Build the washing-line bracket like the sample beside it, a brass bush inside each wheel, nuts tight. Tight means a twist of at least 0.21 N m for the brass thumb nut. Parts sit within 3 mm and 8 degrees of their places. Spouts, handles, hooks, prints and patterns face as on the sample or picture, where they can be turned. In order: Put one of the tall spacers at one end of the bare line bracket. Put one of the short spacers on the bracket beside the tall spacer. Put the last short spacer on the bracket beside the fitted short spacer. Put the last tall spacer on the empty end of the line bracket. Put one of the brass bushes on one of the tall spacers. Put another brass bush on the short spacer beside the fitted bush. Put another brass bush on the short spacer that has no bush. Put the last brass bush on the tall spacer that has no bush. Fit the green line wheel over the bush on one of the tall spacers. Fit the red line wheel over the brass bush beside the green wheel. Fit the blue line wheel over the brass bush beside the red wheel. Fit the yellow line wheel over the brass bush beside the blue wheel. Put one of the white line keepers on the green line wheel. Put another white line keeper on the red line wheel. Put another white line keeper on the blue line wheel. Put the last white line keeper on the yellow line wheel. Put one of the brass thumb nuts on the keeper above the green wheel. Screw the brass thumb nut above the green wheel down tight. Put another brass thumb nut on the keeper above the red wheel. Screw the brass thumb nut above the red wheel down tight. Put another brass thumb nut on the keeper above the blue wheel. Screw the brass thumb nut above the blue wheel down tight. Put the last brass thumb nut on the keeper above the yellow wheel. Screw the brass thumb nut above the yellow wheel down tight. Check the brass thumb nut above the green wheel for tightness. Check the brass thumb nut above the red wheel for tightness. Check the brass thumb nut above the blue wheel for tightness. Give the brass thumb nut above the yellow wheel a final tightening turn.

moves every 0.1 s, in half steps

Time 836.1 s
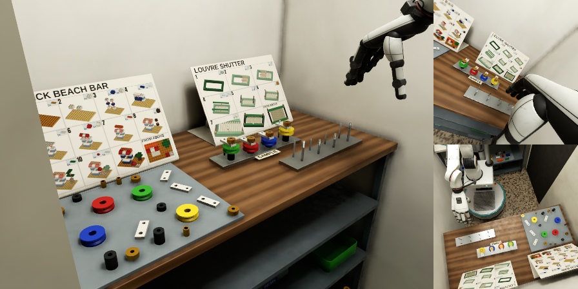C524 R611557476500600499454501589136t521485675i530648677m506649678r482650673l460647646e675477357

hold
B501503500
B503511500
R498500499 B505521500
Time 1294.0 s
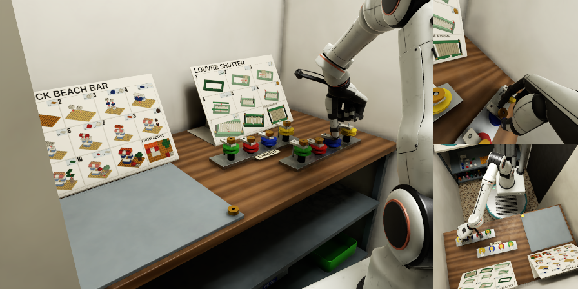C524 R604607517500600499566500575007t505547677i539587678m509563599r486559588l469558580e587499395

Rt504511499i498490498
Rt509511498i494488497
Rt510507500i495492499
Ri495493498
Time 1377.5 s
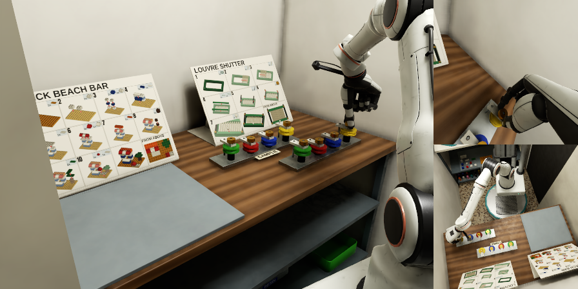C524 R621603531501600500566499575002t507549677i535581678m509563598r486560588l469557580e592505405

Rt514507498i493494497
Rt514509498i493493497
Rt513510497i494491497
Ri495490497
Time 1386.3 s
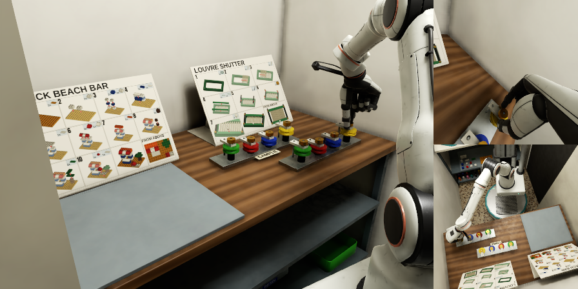C524 R621603531501600500566499575015t514540677i529590679m509563598r486560588l469557580e592505405

Rt487509500i512492500
Rt496509499i504491499
Rt505511499i497490498
Rt509511499i494488497
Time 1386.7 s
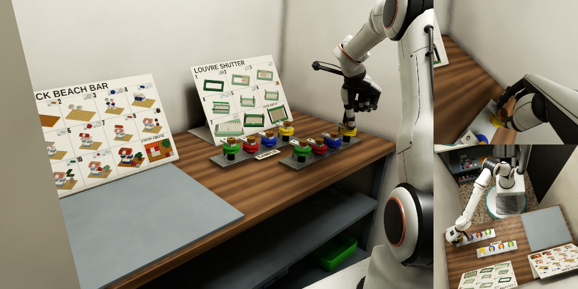C524 R621603531501600500566499575000t504551677i539579678m509563598r486560588l469557580e592505405

Rt510507500i495493498
hold
Rt510506499i495495498
Rt511505498i494495497
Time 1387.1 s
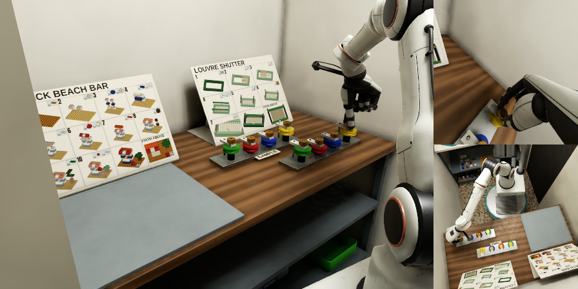C524 R621603531501600500566499575000t506551677i536579678m509563598r486560588l469557580e592505405

Rt513505498i493495497
Rt515506498i493494497
Rt515508498i493493497
Rt514509498i494492497
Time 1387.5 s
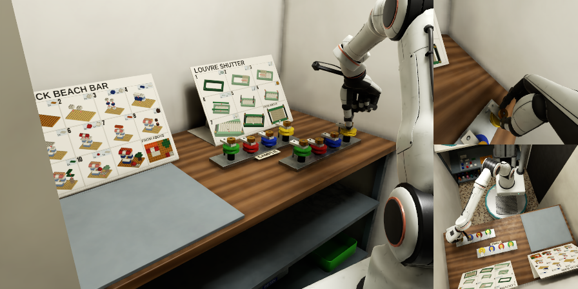C524 R621603531501600501566499575007t513546677i528585679m509563598r486560588l469557580e592505405

Rt512510497i495491497
Rt507510497i498491497
Rt505504499i499497499
Rt504497500i500504500
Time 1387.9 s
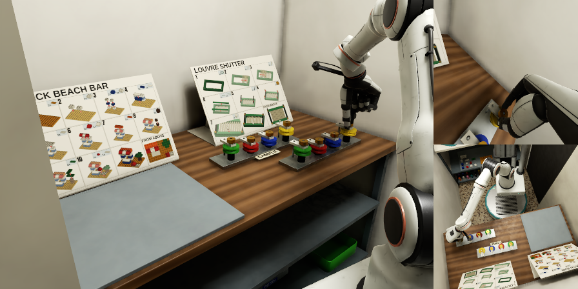C524 R621603531501600500566499575009t518544677i523586678m509563598r486560588l469557580e592505405

Rt503495500i499505500
hold
hold
hold
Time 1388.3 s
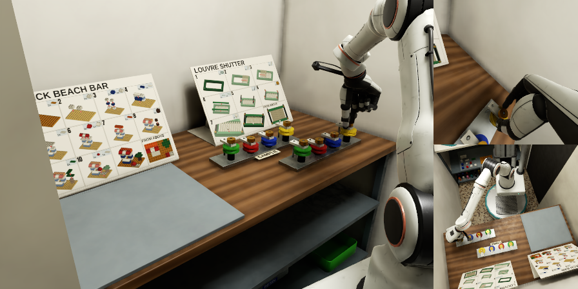C524 R621603531501600500566499575016t521539677i522591678m509563598r486560588l469557580e592505405

Ri500501500
Rm500500501
Rt500501500i499502500m499500503r500500503l500499502
Rr499500503l500500502
Rt500502500i499500500m499500503r499500503l500500502
R501486498m500500503r500499502l501500502
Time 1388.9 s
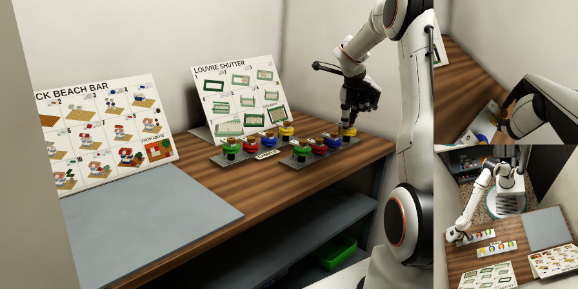C524 R621603531501600500566499575016t521541677i521593679m509563602r485559591l469557582e592505405

R501470498m500500503
R499462497r500499501l501499501
R499464497m500499502r500499501l500499501
R499476497r500499501
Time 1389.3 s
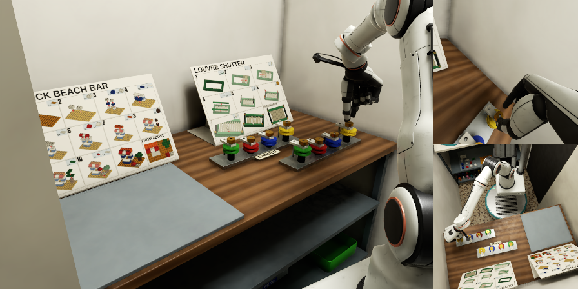C524 R621596531501600501566499575015t521541677i521592679m509562605r486558593l469556584e592504403

Rr500499501l501499501
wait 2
Ri501499500
Rt500495501i501506501m499500505
Rt499479503i502521503m498506529
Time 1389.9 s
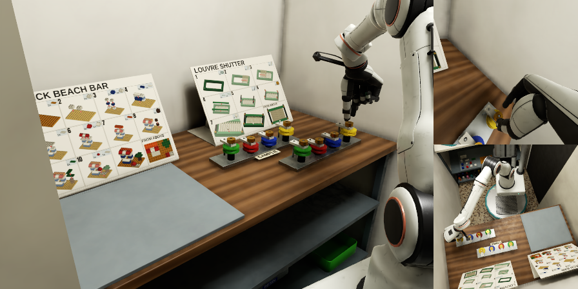C524 R621596531501600500566499575019t521538677i522596679m508561609r486557594l470555585e592504403

Rt500463502i505538502m497535559
Rt500453498i508538500m499569562
Rt501464496i506529497m502578539
Rt500480496i507519496m502543512
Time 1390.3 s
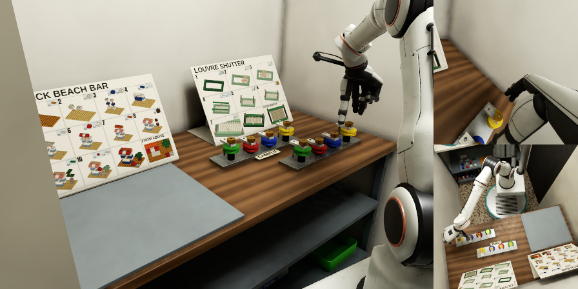C524 R621596531501600500566499575129t521488676i530641679m508636679r486557594l470555585e592504403

Ri504510497m502523500
hold
hold
R488496486502498501500t500502501i500499500m500497500
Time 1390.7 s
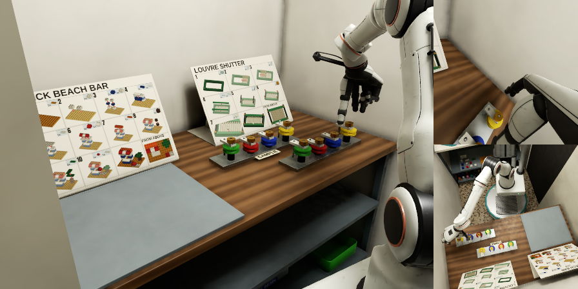C524 R620596531501600500566499575136t521485675i533645678m509649678r486557594l470555585e592504403

R475498476502494501500t500507501i500494500m500490500
R465498470500486500500t500511501i500491499m500487500
R461498468500480500500t500513501m500488500
R462498466500476500500i501492499m500488500
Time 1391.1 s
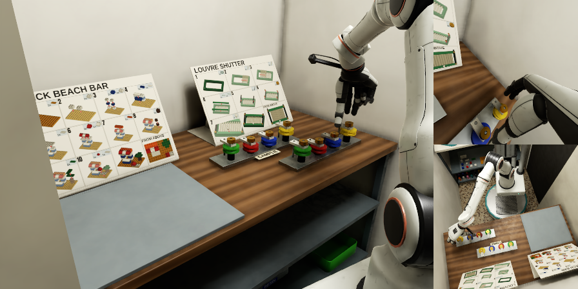C524 R613596525501600501556499583114t521499679i533634678m509633678r486557594l470555585e590500396

R462498466500476500500i501489500m500488500
R460498466499478502500t500503498i500487500m500488500
R460498466499478502500t500509499i500488500m500488500
R462498466499476502500t500511500i500488500m500488500
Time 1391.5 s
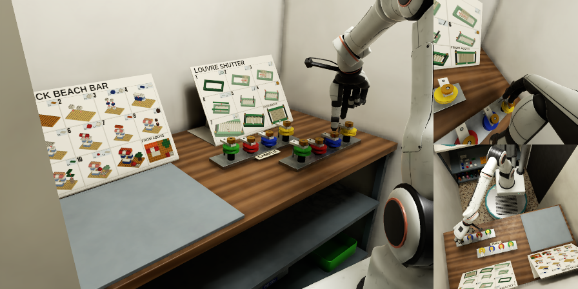C524 R604596517501600501540498591091t521506676i534619678m509618678r486557594l470555585e589496388

R462498466499476502500t500512500i500488500m500488500
R462500466499478502500t500512500i500488500m500488500
R460500466497478501500t500511500i500488500m500488500
R461498468497476501500t500511500i500488500m500488500
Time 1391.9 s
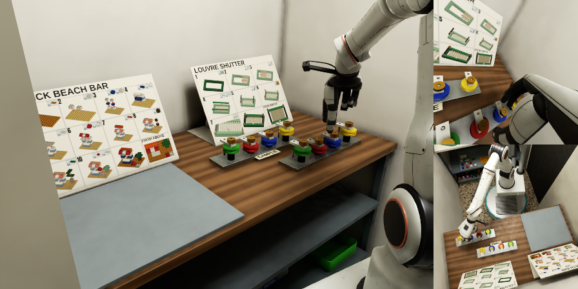C524 R596596510501600501524499597060t521521677i534603678m509602678r486557594l470555585e588493382

R461498468499476502500t500511500i500489500m500495500
R462498466499478502500t500511500i500495500m500495500
R462500466499478502500t500511500i500497500m500497500
R462500466499476502500t500499500m500499500
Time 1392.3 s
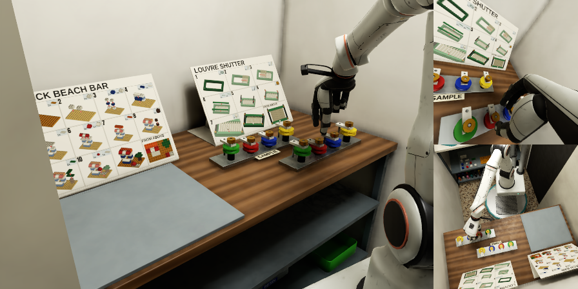C524 R587596504500600501506499600040t521534677i534595678m509595678r486557594l470555585e587491375

R460500466499476502500t500503499i500497499m500497499r500500499l500501499
R460500467499476502500t500502500i500499500m500499500r500500501l500501500
R461498468499476502500t500505500r500500501
R461498468497476501500t500504501l500500501
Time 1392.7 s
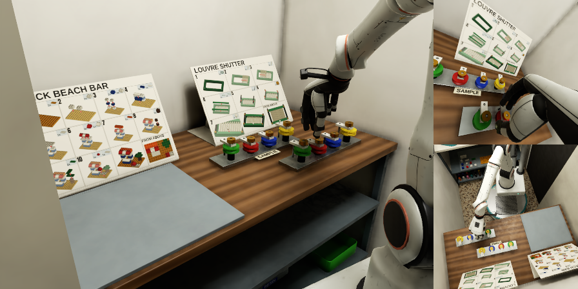C524 R579596496500600501487499599037t522536677i534594678m509594678r486557594l470556584e587490370

R461500468497478501500t500502500i500499500m500499500r500500499
R467504471499484502500t500506498i499497499m500497499r500500497l501500498
R472506475499488502500t500502500i500501500m501500500r500500499l501500500
R484502487m500501500r500500501
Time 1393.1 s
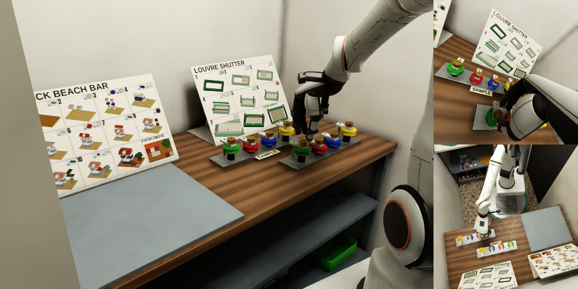C524 R572597491500600500476500597032t522540676i533593678m509593677r486557593l470556584e586489366

R495502496
Rt500499500
hold
hold
hold
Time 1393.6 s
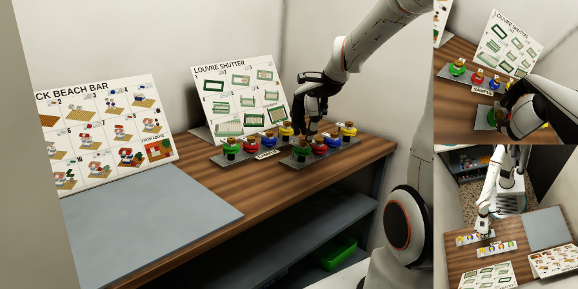C524 R572597491500600500476500597034t521539677i534594678m509594677r486557594l470556585e586489366

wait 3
R500506500
R500512500
R500518500
R500520500
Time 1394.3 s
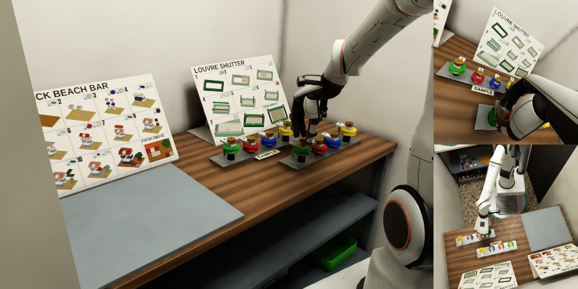C524 R571600491500600500476500597034t521539677i534594678m509594677r486557594l470556585e586489368

R501516498
R501510498
hold
hold
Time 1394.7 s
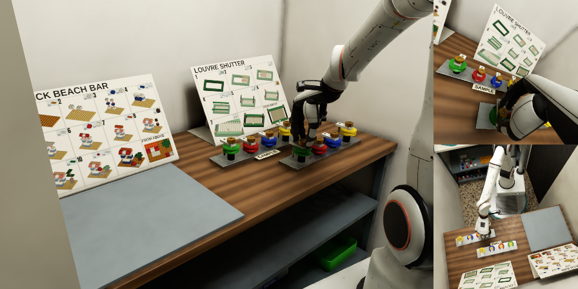C524 R571603491500600500476500597034t521539677i534594678m509594677r486557594l470556585e586489369

hold
Rt500505500i500495500m500496500
hold
Rt500505500i500495500m500496500
Rt500504500i500495500m500496500
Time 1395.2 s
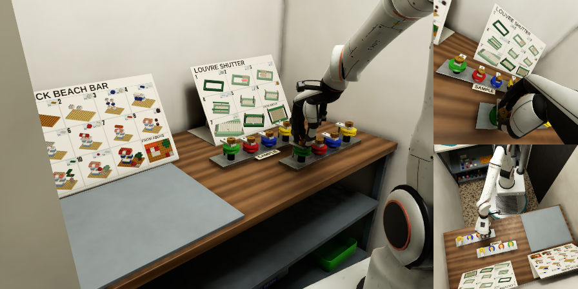C524 R571603491500600500476500597025t522543677i534589678m509590677r486557594l470556585e586489369

Rt500504500i500495500m500496500
Rt500501500i500495500m500496500
Rt500499500i499500500m500496501
Rm500496500
Rt500507499i499495499m500499499r500500499l500500499
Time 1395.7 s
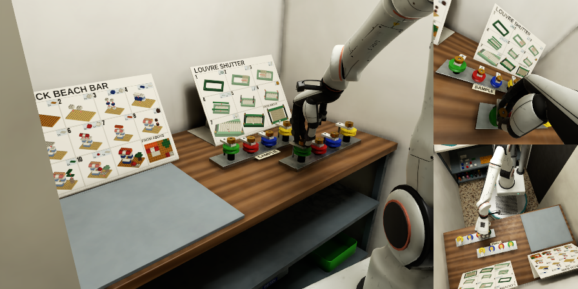C524 R571603491500600500476500597021t521544677i533587679m509585679r486557594l470556585e586489369

Rt501516496i499490498m500495497r500500496l500500497
Rt501519494i499489496m500493496l501500496
Rr500500496l501501496
Rt502518495i498489497m500492497r500500496l501501496
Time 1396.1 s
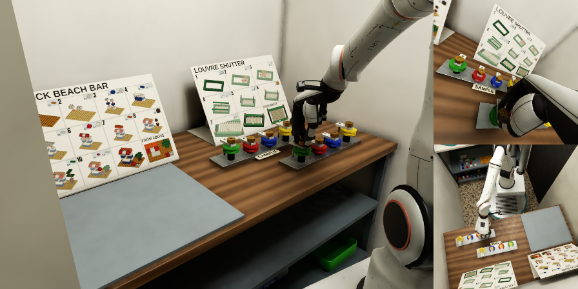C524 R571603491500600500476500597017t521547676i534586678m509585677r486557590l470556581e586489369

Ri498489497r500500496
Rr500501496l500501497
Rr500501496l500501497
hold
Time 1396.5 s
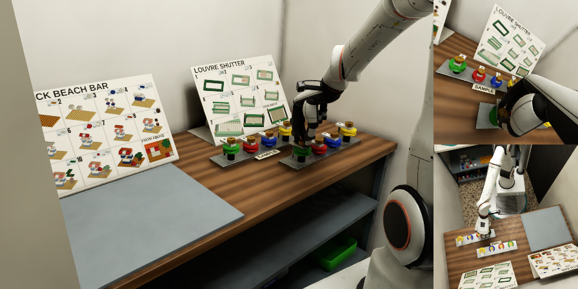C524 R571603491500600500476500597017t521547677i534585679m509585678r486558585l470558577e586489369

Rr499501496l500501497
hold
hold
R501500498500510500500t503518495r500502498l500501498
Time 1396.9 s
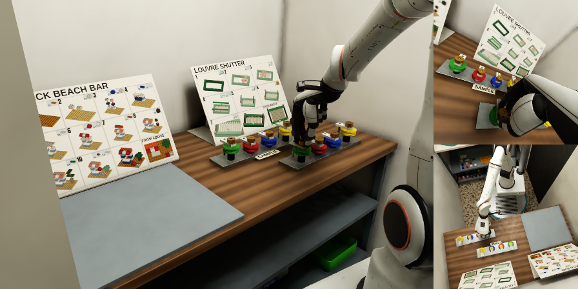C524 R571603491500600500476500597017t521547677i534585679m509585678r486558581l469559574e586489369

R499500497500522500500
R499498497500528500500
R499500497500528500500t504520494i497487496m499491496r499502499
R501500498500528500500t506524492i497486495m499488495
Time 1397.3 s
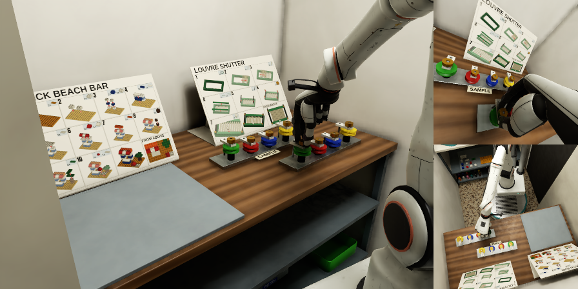C524 R571603491499600500495500600017t519547676i534585678m509586678r486560580l469560572e586489367

R499498497500530500500t507526492i497486495
R501500498500532500500
R501500498500532500500t509525491m499487494
R501498498498532499500t511525491
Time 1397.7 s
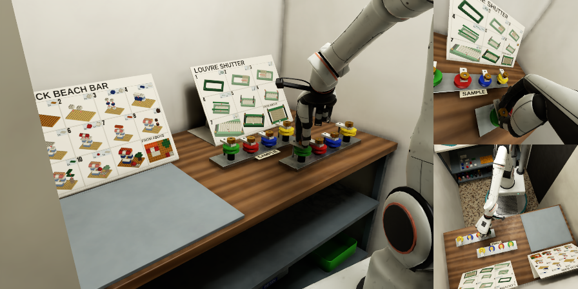C524 R571603491499600500518500598017t518547676i534584678m509586678r485561579l469560572e584489367

R500498500498532499500
R500498500500532500500
R501498498501526498500
R498498499501518498500t512525492
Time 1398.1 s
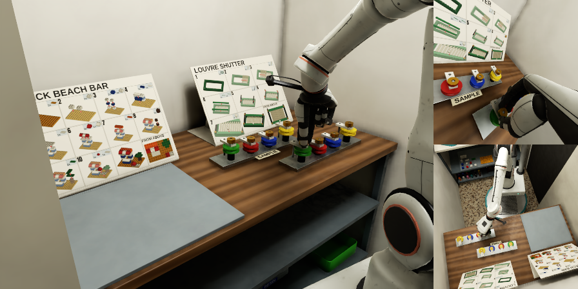C524 R572603491500600500539500592016t517547676i535584678m509585677r485561579l469560572e583490369

R500498500500512500500
R500498500500510500500t508522493m500489495
R500498500500512500500t507524492i497487495m500488495
R503498499500512500500
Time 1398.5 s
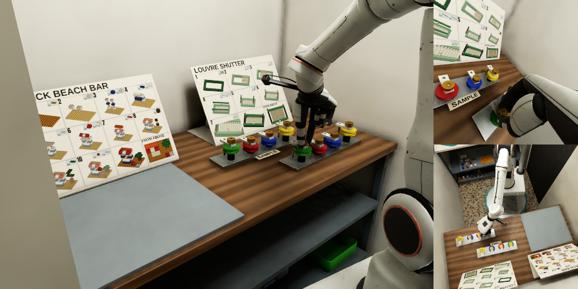C524 R571603491500600501547499588015t522548676i535583678m509586678r485561579l469560572e582490370

R503498499500510500500
R501498498500510500500i496488496m499487495
R501498498500512500500
R503498499500512500500
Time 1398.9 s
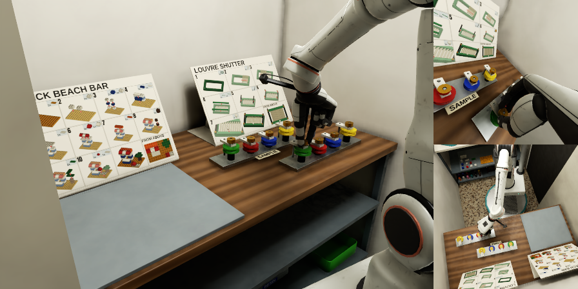C524 R571603491500600501553499585015t521548676i534583678m508586678r485561579l469560572e582490371

R503498499498512499500
R503498497498512499500
R503498497500512500500
R503498497500512500500
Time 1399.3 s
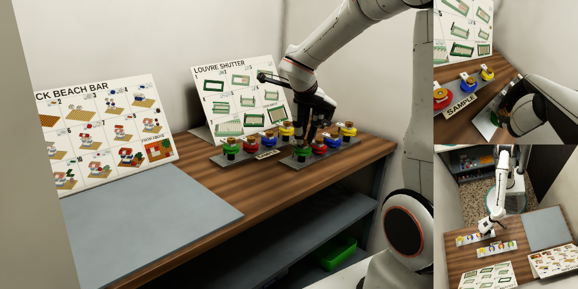C524 R571603491500600501560499580015t521548676i534582678m508586678r485561579l469560572e581490373

R503498497500512500500
R503498497499512502500
R503498497499512502500
R501498498501496498500t510525492
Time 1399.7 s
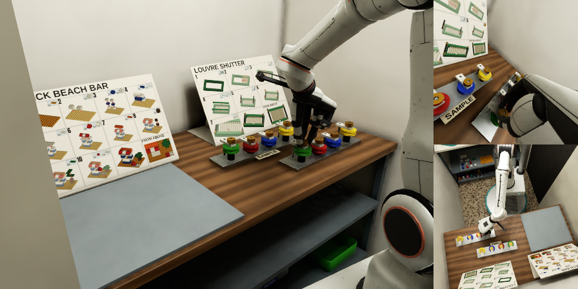C524 R571603491499600501566500575015t520548676i534582678m508586678r485561579l469560572e580491374

hold
hold
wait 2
Rt505513497i499494498m500493497
Rt499500500i500499500m500499500
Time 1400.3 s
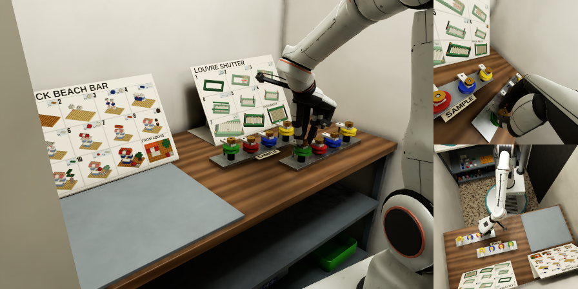C524 R571603491501600501562499578016t521547676i534583678m508586678r485561579l469560572e580491374

Rt500499500i500501500m500501500
Rt500499500i499502500m500502500
Rt501499500i499502500
Rt501498500i500502500m500503500
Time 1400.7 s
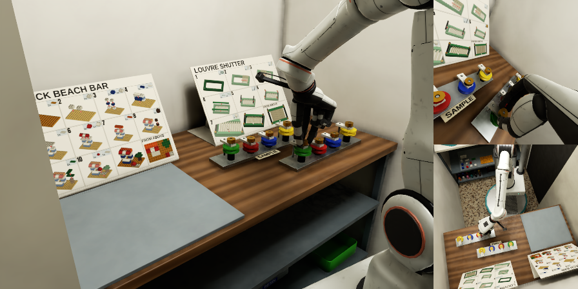C524 R571603491500600501563499578021t520545677i534586678m508589678r485561579l469560572e580491374

Rt501493500i500509500m500507500r500498505l501498504
Ri500510500m500506500l500498504
Rt500497500i500507500m501502500r500497509l501497508
Ri500501500r500499506l500499505
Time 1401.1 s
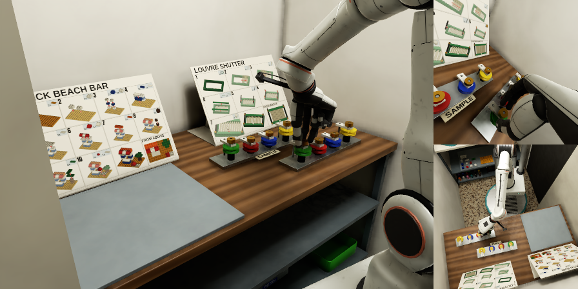C524 R571603491500600501563499578034t521539677i534595678m509594678r485558587l469556579e580491374

Rr500500505l500501504
Rr500500503l501500502
Rr500500503l501500502
Rr500500503
Rr500499502l501500502
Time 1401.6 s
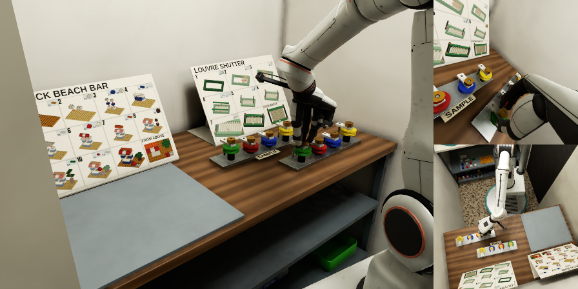C524 R571603491500600501563499578033t521539677i534594678m509594678r486558592l469557582e580491374

R501494498500498500500t500499500m500501500r500499502
R501484498500492500500l501499501
R504476500500484500500l500499501
R509472504499474502500
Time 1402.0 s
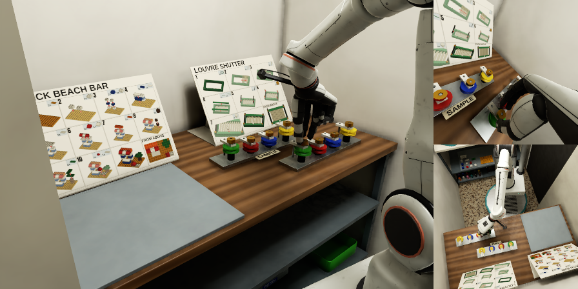C524 R571599492500600501555499583034t521539677i534594678m509594678r486557594l469556584e581490371

R516476509499468502500
R526484516500466500500
R531492520500464500500l501500500
R532496522500462500500
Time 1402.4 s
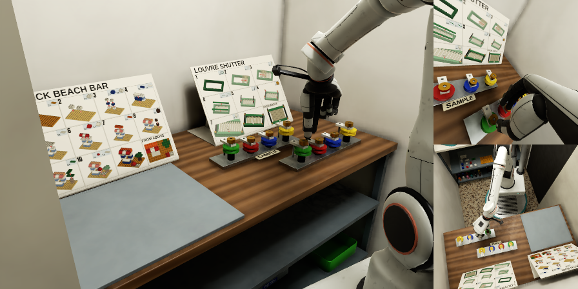C524 R576597495500600499531500595034t521539677i534594678m509595678r486557594l470556584e584489369

R532498522502466501500
R530498522502468501500
R529498519502470501500
R527500518500470500500
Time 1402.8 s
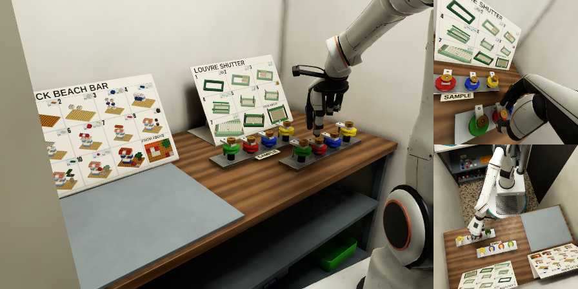C524 R583597500500600499507501600034t521539677i534594678m509595678r486557594l470556584e586490372

R527504518500470500500
R525510517500468500500
R522518514500468500500
R514522508502474501500
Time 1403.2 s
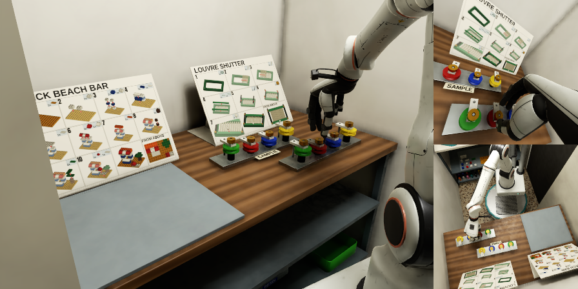C524 R588600504500600499483501598034t521539677i534594678m509595678r486557594l470556584e589492378

R507520503502482501500
R503512499502492501500
hold
hold
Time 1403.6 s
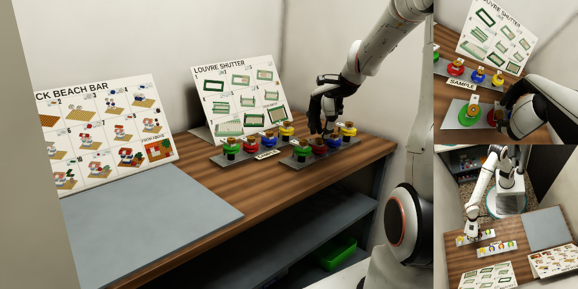C524 R588602504500600500477500597034t521539677i534594678m509595678r486557594l470556584e590493381

R499498497500500500500
hold
R498502499
R500510500
R501516498
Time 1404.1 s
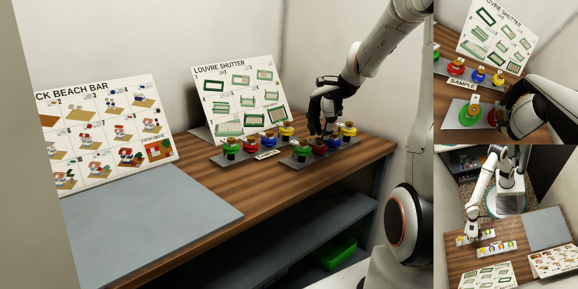C524 R588604504500600500477500597034t521539677i534594678m509595678r486557594l470556584e590493381

R501518498500498500500
R499516497
R499512497
R501506498
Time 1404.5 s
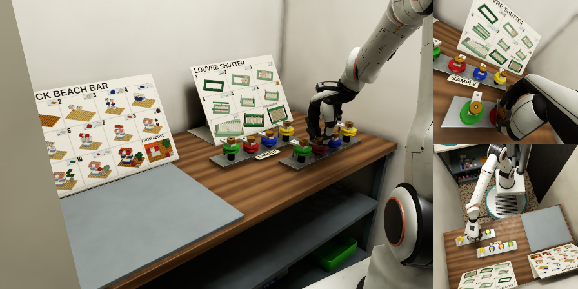C524 R588607504500600500476500597034t521539677i534594678m509595678r486557594l470556584e590493383

hold
hold
Rt500501500i500498500m500498500
Rt500505500i500494500m500494500
hold
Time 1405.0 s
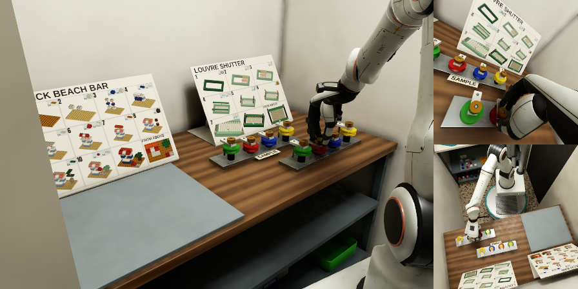C524 R588607504500600500476500597028t521541677i534590678m509591678r486557594l470556584e590493383

Rt500505500i500494500m500494500
Rt500504500i500494500m500494500
Rt500504500i500499500m500494500
Rt501500500m500497499
Rt501507498i499494498m500496498r500500499l500500499
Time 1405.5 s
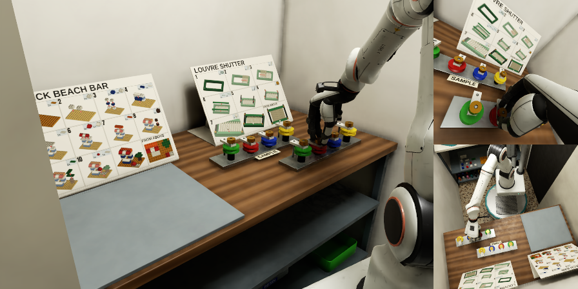C524 R588607504500600500476500597021t521544677i534588679m509585679r486557594l470556584e590493383

Rt502515495i498489497m499493496r500500496l500500496
Rt502518495i498488497m499491496l501501496
R499498497r500500496l501501496
Rr500500496l501501497
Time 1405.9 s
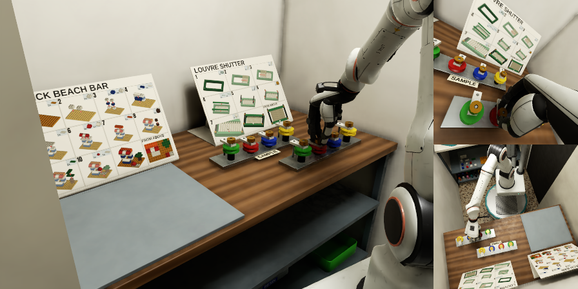C524 R588607504500600500476500597017t521546676i534586679m509584678r486557589l470557580e590493383

Rr500501496l501501497
Rr500501496l500501497
Rr500501496l500501497
hold
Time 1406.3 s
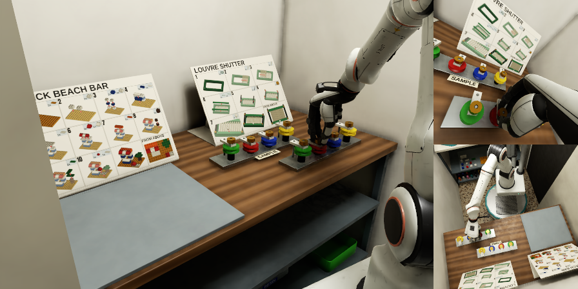C524 R588607504500600500476500597017t521546676i534586679m509584678r486558584l469558576e590493383

R501498498500508500500r500501496l500501497
R501498498500520500500
R499498497500526500500
R499498497500528500500r499502498l500501499
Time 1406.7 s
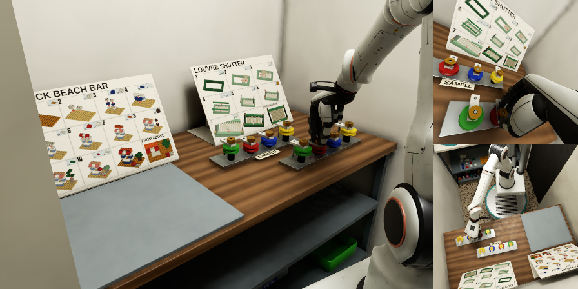C524 R588607504499600499491501600017t519546676i534585679m509585678r486559581l469559573e589493382

R499498497500530500500t505521494i498488496m500489496
R499498497500530500500t506523493i498488496m499488495
R499498497501530498500t508524492i498488495m499487494r500501499
R499498497501532498500m499486494
